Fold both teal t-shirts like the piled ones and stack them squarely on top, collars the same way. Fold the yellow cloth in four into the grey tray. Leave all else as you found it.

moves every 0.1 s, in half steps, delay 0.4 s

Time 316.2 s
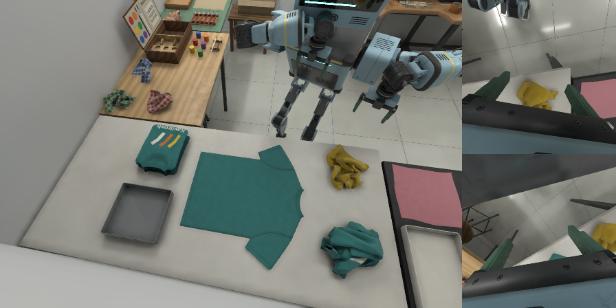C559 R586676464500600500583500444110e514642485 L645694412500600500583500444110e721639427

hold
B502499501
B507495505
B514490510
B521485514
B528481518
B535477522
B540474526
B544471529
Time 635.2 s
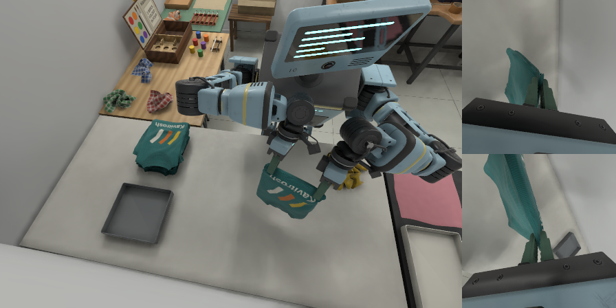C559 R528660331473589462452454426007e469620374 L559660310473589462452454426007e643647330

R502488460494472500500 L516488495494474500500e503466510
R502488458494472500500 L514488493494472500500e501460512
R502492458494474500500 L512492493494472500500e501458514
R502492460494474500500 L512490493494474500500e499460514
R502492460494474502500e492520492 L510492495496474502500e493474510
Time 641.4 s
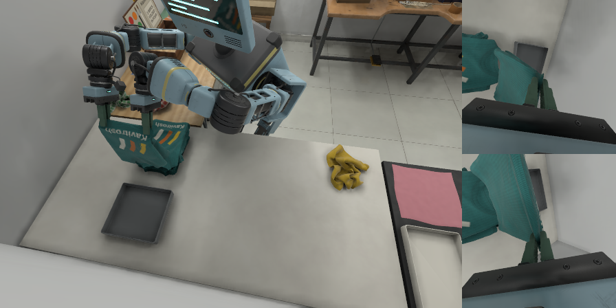C559 R388652375487579440485438423007e389636480 L425652367487578439485438423007e496619357

hold
hold
hold
hold
hold
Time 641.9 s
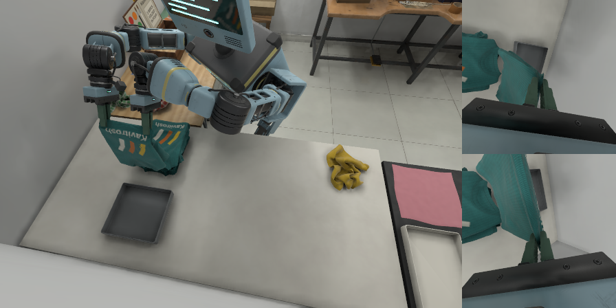C559 R388652374488579440485438423007e389636480 L425652366487578439485438423007e496619357

hold
hold
hold
hold
R500508496 L502508496
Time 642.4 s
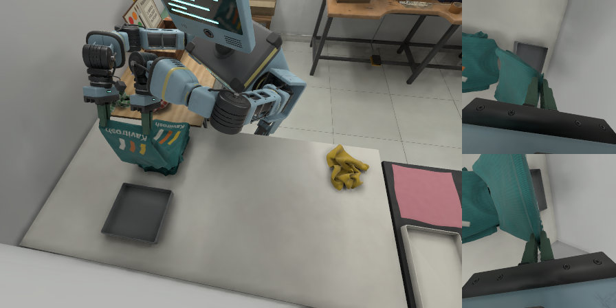C559 R388652374488579440485438423007e389636480 L425652366487578439485438423007e496618357

R499518488 L502518492
R499530482 L503530486
R499536482 L503538484502500498500
R499540486 L503542488
R499542490 L504544492
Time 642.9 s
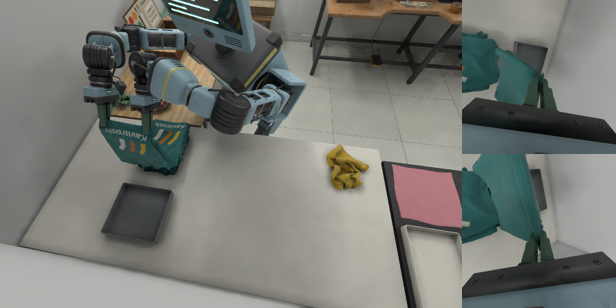C559 R388653374488579439485438423007e389636480 L425652366487578439485438423007e496619357

R498544494 L502544496e506504494
R498544500 L502546502e502494502
R498540506 L502540508e500500500
R499536512 L503536514e494510498
R501530524 L505530524e490508503
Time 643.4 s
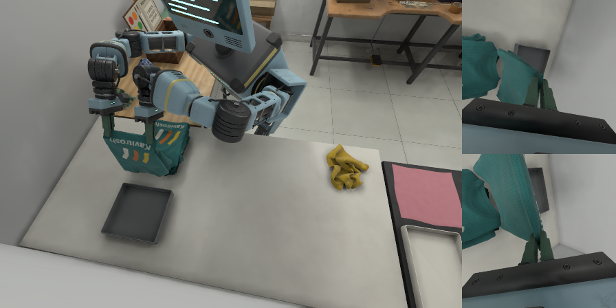C559 R389662370488579439485438423007e389641477 L425662362488579439486438423007e497624353

R504522536 L508524536
R506516544 L510518543
R506512544 L511514545
R506510544 L508510544
R506508542 L508508544
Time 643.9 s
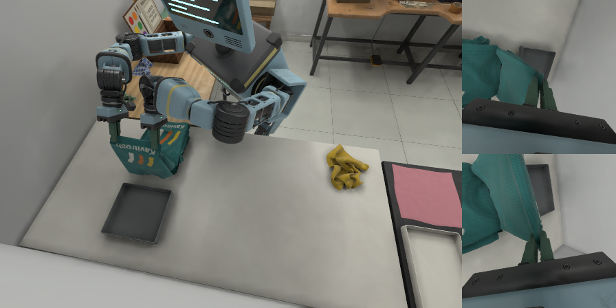C559 R389672372488579439485438423007e386646481 L426672365488579439486438423007e496624353

R504506538 L508506540
R504504534 L508504536e491482521
R504502528 L507504526e497472522
R501500520 L505502520e499478516
R501500510 Le498490508
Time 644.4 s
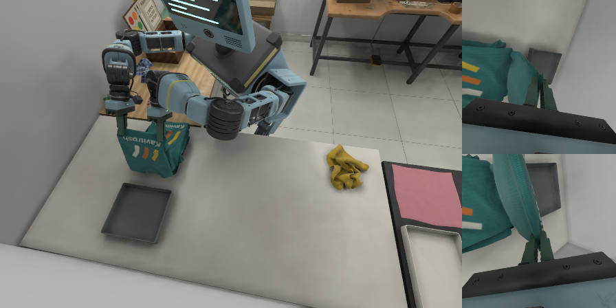C559 R392675383488578439485438423007e382648491 L428675376487578439486438423007e492624356

hold
hold
hold
L502500502
hold
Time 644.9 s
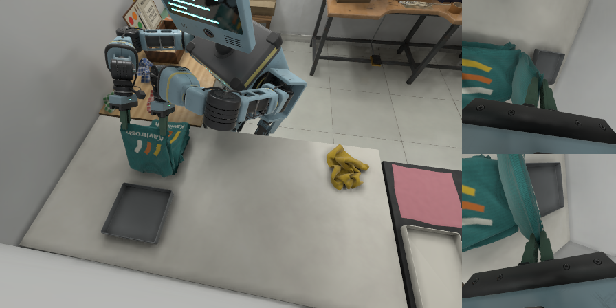C559 R393676389488579439485438423007e381648496 L429676382487578439485438423007e490620361

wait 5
R499502512 L503504512
R501506524 L505506524
R504510536 L508510536
R506514544 L510516543
R507518546 L511520547
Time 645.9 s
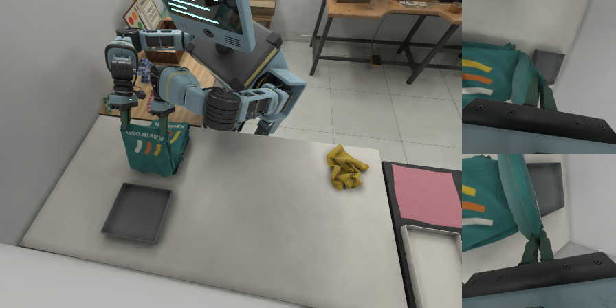C559 R393676389488579439485438423007e381648496 L429676382487579439485438423007e490620361

R507520546 L509520546
R507524546 L509524546
R506526544 L510526543
R506528542 L510528543500500498500
R506530542498502500500 L510530541498500498500e474506532
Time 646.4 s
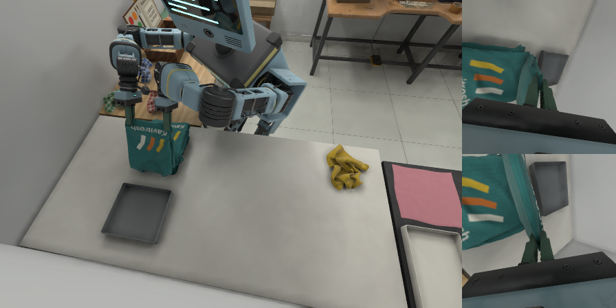C559 R395679399488578439485438423007e380650505 L431679391487578439486438423007e486620365

R506534540 L508534540
R506534538e502512540 L508534538498502498500
R506536536498500500500e504512540 L508538536
R504538534 L508538534
R504542532498502500500 L508540534498500500500
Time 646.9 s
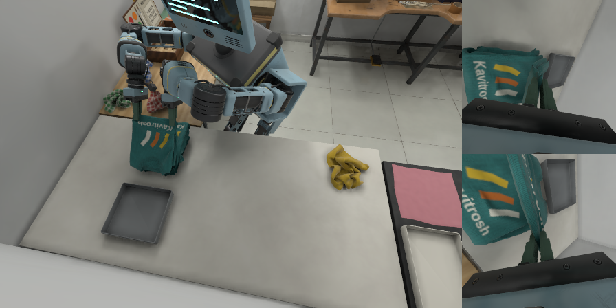C559 R397686410487578439485437423007e379654516 L433686402487578439486437423007e479623372

R504542530 L508542530
R503544526 L508546528e475536517
R501546524 L507546524e474554507
R501542518 L505544518e478558501
R501538514 L503538514e484546501
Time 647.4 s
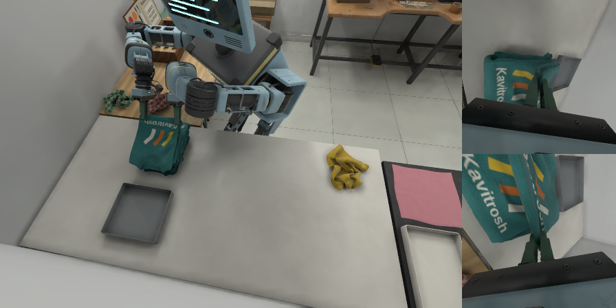C559 R399695419487577437486436425007e380659527 L435695411487577437486436425007e473627379

R501530510 L505530510e488536503
R500520506 L504522508e492528500
R498512504 Le496518498
R498504502
hold
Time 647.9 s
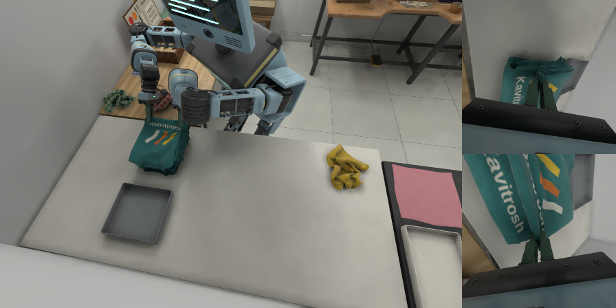C559 R400706424487577437485436425007e382664532 L436706417487576437486436425007e467639382

L502502502
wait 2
R500502508 L502502508
R501504514500502500505 L505504514e494520502
L505504512
R498500504500500498510 L502502506502502498503
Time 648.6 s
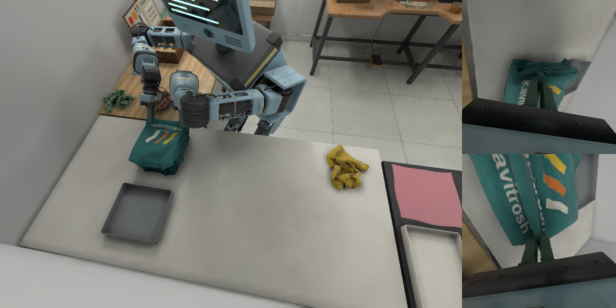C559 R400709425487577437485436425007e382666533 L436709417487576437486435425007e466643382

hold
R500498502502502500497 L502498502502500498506
Le502490500
R502498500502500500507 L500498500502500500505
hold
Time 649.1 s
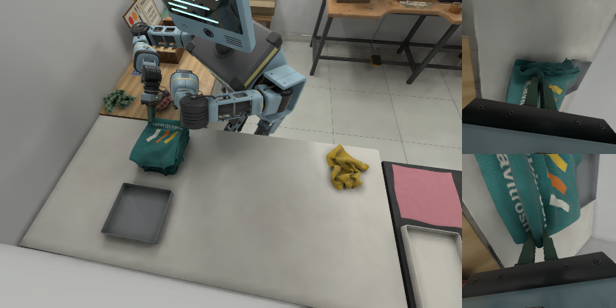C559 R400710427487577437485436425018e383666535 L437710419487577437486436425011e465645382

R500498500500500500505 Le500494504
R500498500 L500500502
R500498502502500500500 L500498504502500500500
R502498508506500498500 L500498508504500498500
R505498516508500498500 L503500516508500498503
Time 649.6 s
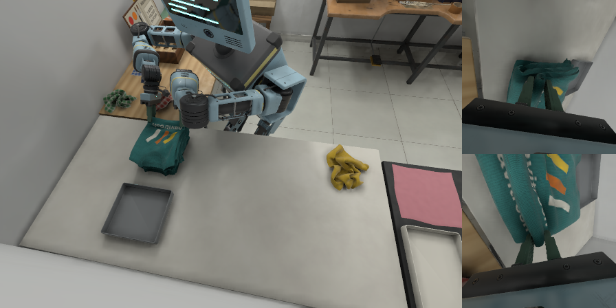C559 R400709427487578438485437424022e382665535 L437709419487578438485437424022e466644382

R505498526512500497500 L505498526514500497500
R506496530516500497500 L506494530516500497500e504486498
R505492522516500497500 L505492524516500497497e506480498
R503490514516500497503 L503488516516500497500e510478491
R503484510516500497500 L500484508516500497505e511480487
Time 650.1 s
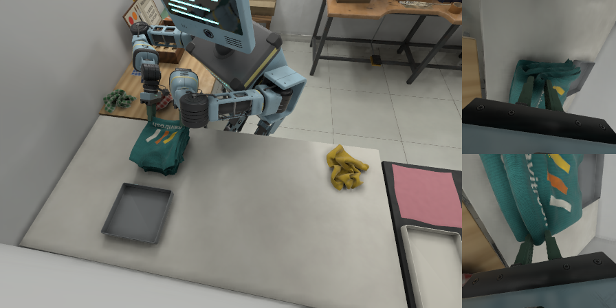C559 R400709429488580441484440422024e382664535 L437709421488580441484439422023e465643383

R502478506514500497500 L500480506514500497507e513478485
R500476504512500497500 L500478506512500497500e511482487
R500478504510500497503 L502478504510500499500
R500480502506500498500 L500480500506500500500
R502486498504500498503 L500484498504500498504
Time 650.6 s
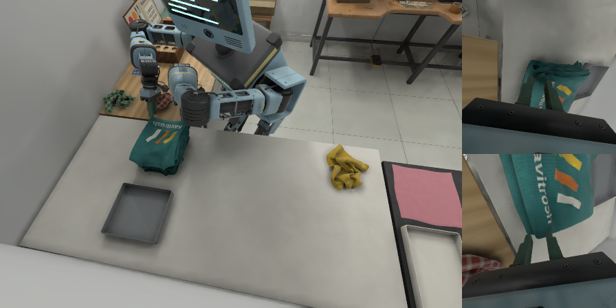C559 R401706434490588453483452414027e382660534 L438706427491588453483452414027e467639381

R500480492504500500500 L500480494
R495472486504500500504 L499472486502500500504
R491460476 L499462474504500500500e525474475
R488452467504500500503e496470460 L500454464506500500503e536454472
R486450463506500500500e497466452 L500452460506500500500e540458466
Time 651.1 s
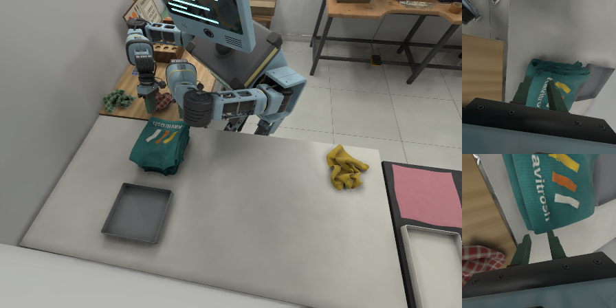C559 R402701435492591460482459411033e381657530 L439701427492591460482459410033e470636378

R484456461508500498500e499470450 L502454458508500500500e538476462
R482464459508500498500 L501464456508500498500
R482470457508500500500 L501470452508500498500
R479472455508500500500 L501474450508500498500
R477476451508500498500 L503476448508500500500
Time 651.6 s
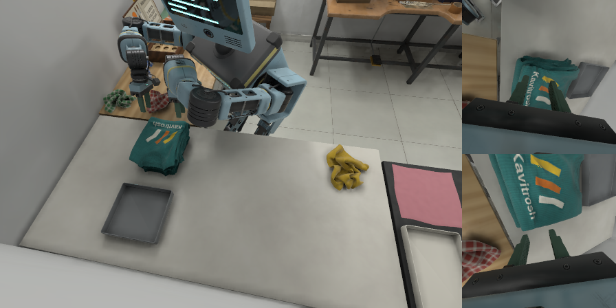C559 R399690428492593464482463409040e380650521 L438690420492593464482463409040e477628371

R475478449508500498500 L505478444508500500500
R475480449508500500500 L505482442510500497500
R475486451508500500500 L505486446510500497500
R478492457508500500500 L505490454508500500500
R482494467506500500500 L504494464506500500500
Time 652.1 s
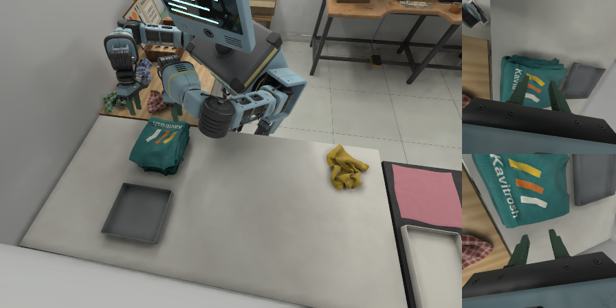C559 R393682416494596471481471406040e381645506 L439682407494596471481471406040e487627359

R487496477504500500500 L503498474
L501500488
R498500498 L500500496
hold
hold
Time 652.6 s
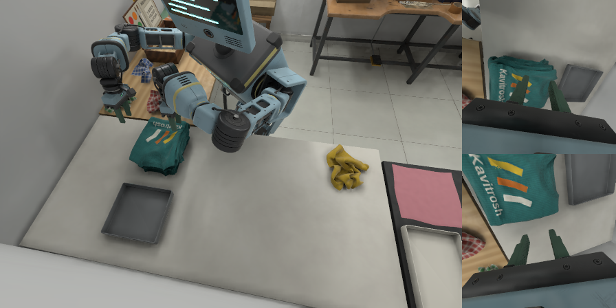C559 R387678404496598479481478404040e384642491 L440678393495598479481479404040e497630349

hold
hold
hold
R498500502 L498500502
Le500496502
hold
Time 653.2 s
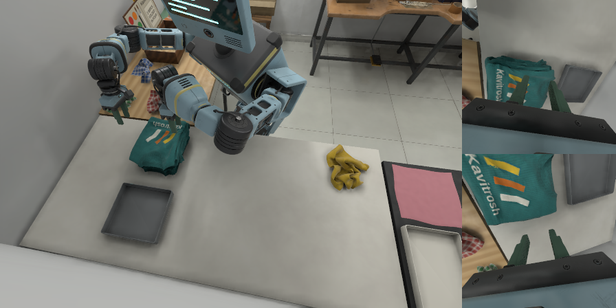C559 R386678402496598479481479404040e384642489 L440678391496598479481479404040e498631348

hold
L500498500502500500500
R496506498502500500503 L504506496502500500495
R488518499504500500500 L507518488504500500500
R480534499506500500504 L513534477506500498491
R474548497508500498500 L516548471508500498500
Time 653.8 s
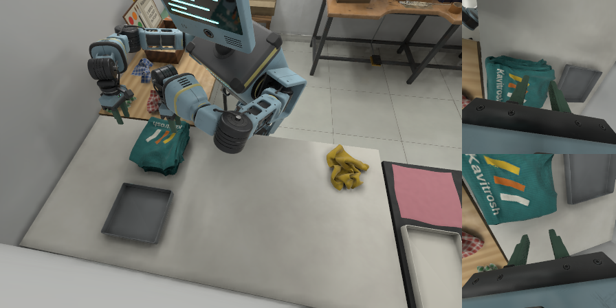C559 R386678403496598479481479404040e384642489 L440678392496598479481479404040e498630349

R472556496510500497500e501518486 L518558469508500498493e532536468
R472560498510500499500 L518562469508500500500e532534472
R476558497508500500504 L516562473510500499495
R482560497508502498500 L513562477510500497500
R488560497508500500500 L509562481508500498500
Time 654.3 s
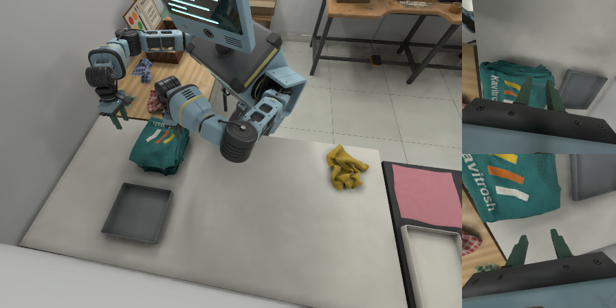C559 R381686402497599484481484403046e384645488 L443687387497599485480484403021e501636344

R492560498508500500500 L505564486508500500500
R496560498508500500500 L503566490508500500500
R500562498508500498500 L504566492508500498500
R500558498506500498500 L502564494506500498497e504530496
R498552498506500500500 L500558496506500500500
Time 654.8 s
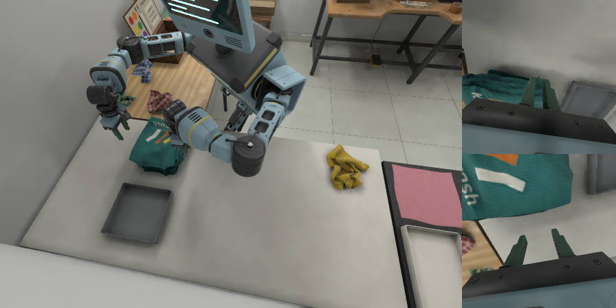C559 R376703401498600492481492402050e384652483 L446704380498600493480492402015e509646337

R498542500 L500546498
R500532500502500500500 L502536498504500500500
R500518500502500500500 L500520500
R500508500
hold
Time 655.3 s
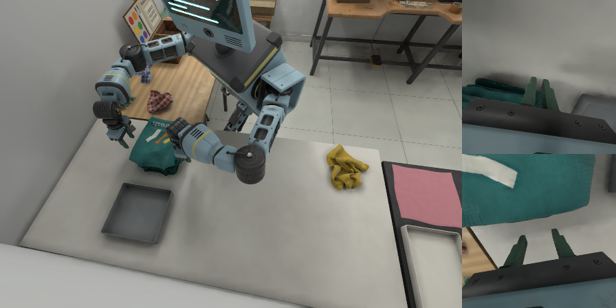C559 R376718401500600499480499402050e385659479 L447721378500600499480499402012e511656335

L500500500
hold
R502500498 L498500500
R504500498 L494500500
R510500497 L490500503
R514500497 L486500503
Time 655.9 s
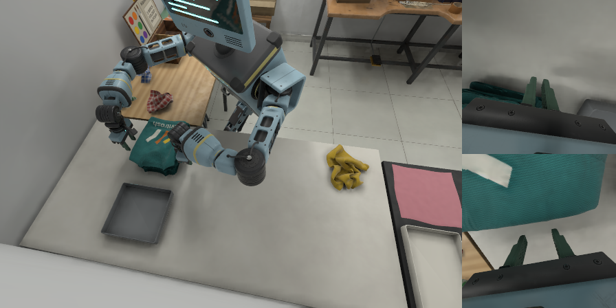C559 R376721401500600500481500402050e386661478 L447724378500600500480500402012e511659335

R514500497 L484500503
R516500497 L484500503
R516500497 L484500503
R516498497 L482500503
R516500497 L482502503
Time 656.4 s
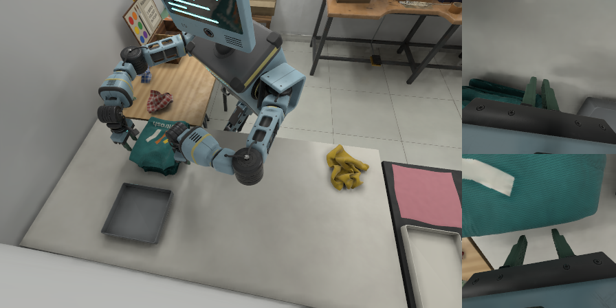C559 R378722401500600500481500402050e386661478 L444724379500600500480500402012e509660336

R516500497 L484502503
R516500497 L484500503
R514500497 L486500503
R510500497 L488500503
R508500498 L492500500
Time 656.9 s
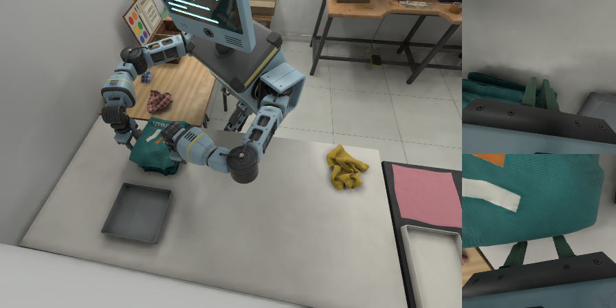C559 R383721400500600500481500402050e386661477 L440725379500600500480500402012e505660338

L494500500
hold
hold
L502500500
R490500503 L512498499
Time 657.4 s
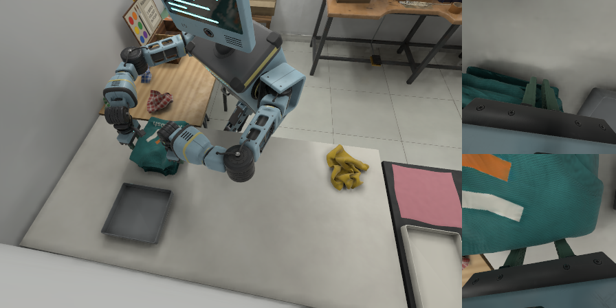C559 R385721399500600500481500402050e386661477 L437725380500600500480500402012e502660339

R480498503 L522496497500500500503
R474494505 L530492494
R474488505 L532488494e525486489
R482484505 L528484496
R490480503 L522480499498500500506
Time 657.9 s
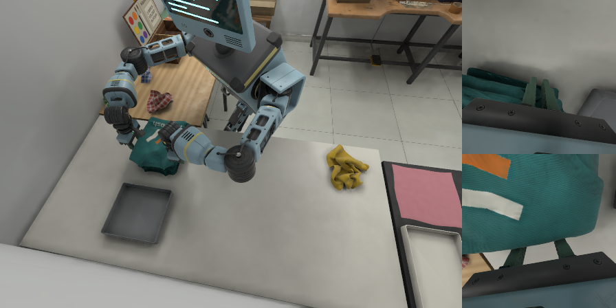C559 R384721399500600500480500402050e386661477 L438724380500600500480500402014e503660339

R494472502498500500500 L516476501
R496468504496500500500 L514472501498498500505
R498462504496500500500 L512466503496498500500
R500456504496500500500 L512462505496500500506
R500448504494500500500 L510456507496500500500
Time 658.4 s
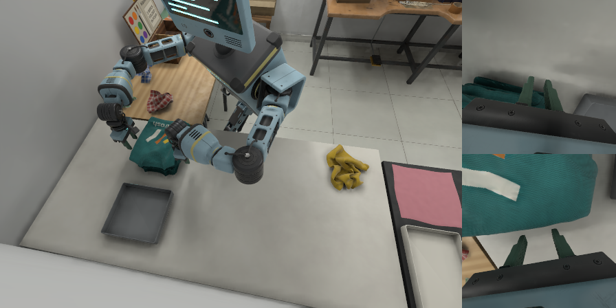C559 R379717400500600500481500402050e386660478 L445720379500600499480499402021e509657336

R500444506494500502500 L508452508494500500505
R500446508496500502500 L506454508494500500500
R500452506496500500500e499470512 L504458508494500500503e496468506
R500460502496500500500 L502468506
R500472502496500500500 L502478506498500500500
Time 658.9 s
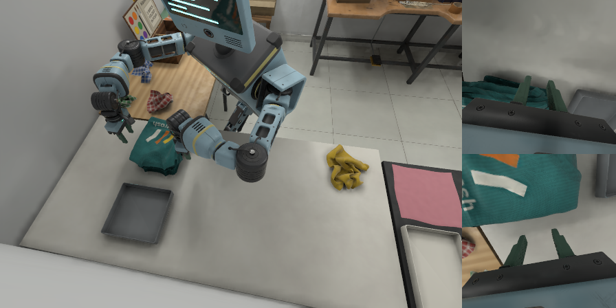C559 R379705402499600495481495402050e385655481 L448710380499600496481496402037e511652335

R500486502 L500488502498500500500
R500496500
hold
hold
R500500500
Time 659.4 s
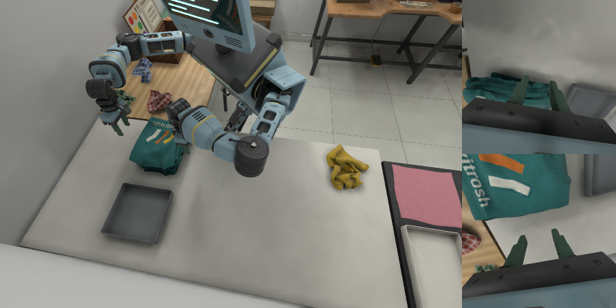C559 R379695403498600491481491402050e384648484 L449701382498600492481492402040e511646337

B499501501
B498504504
B496508507
B495511510
B493514513
B491517517
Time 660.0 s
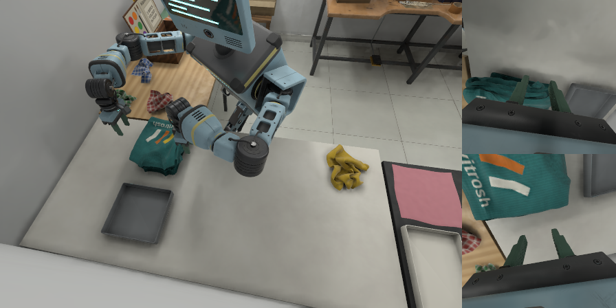C559 R379695402499600491481491402050e385648484 L450701381498600491481491402040e511645337

B490520520
B489522522
B487525524
B486527526
B485529528
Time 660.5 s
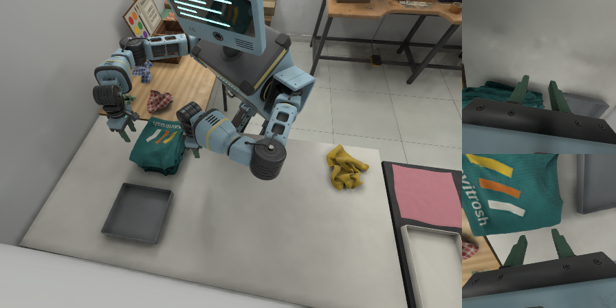C559 R390695392499600491486491401050e391648476 L462701375499600491486491401040e523645334

B484531531
B483533533
B482535534
B481536535
B480537536
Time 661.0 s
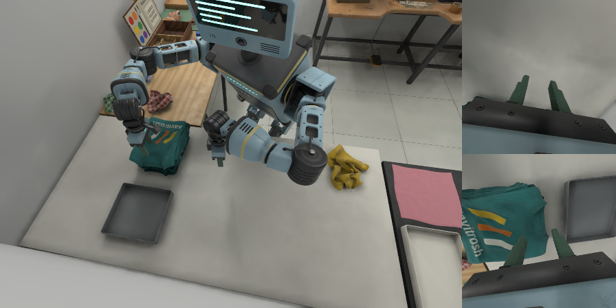C559 R414694374500600491495491400050e405648458 L487701364500600491495491400040e550645329

B480538537
B480538538
B480538538
B480539538
B479539538
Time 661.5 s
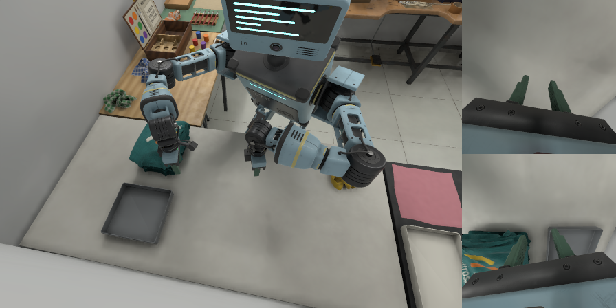C559 R448695354501600491509491401050e428648436 L522701353501600491509491401040e589645327

B480538537
B480537537
B481537536
B482536535
B482534533
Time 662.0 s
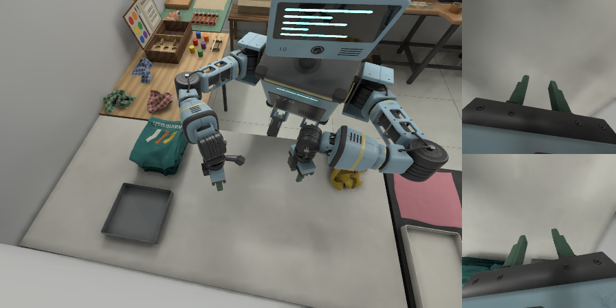C559 R488695336502600492523491403050e457648415 L561701346502600492523491403040e631645330

B483532531
B484530529
B486528528
B487526526
B488524523
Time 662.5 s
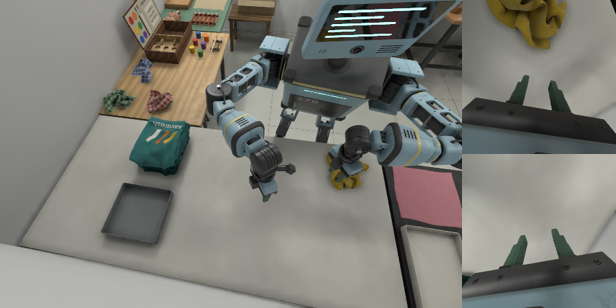C559 R527695326503600492535491407050e486648399 L598701345503600492535491407040e670645339

B489521520
B491518518
B492515515
B494512512
B496509509
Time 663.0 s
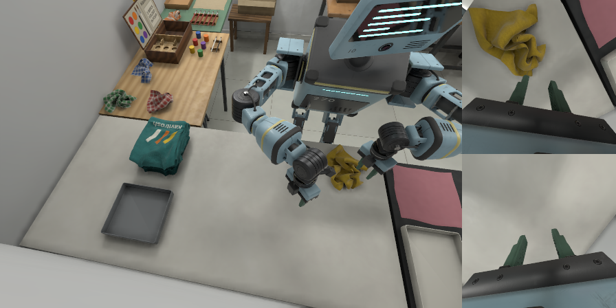C559 R556694321504600492544491411050e509648390 L625701348504600492544491411040e698645349

B497506506
hold
hold
hold
hold
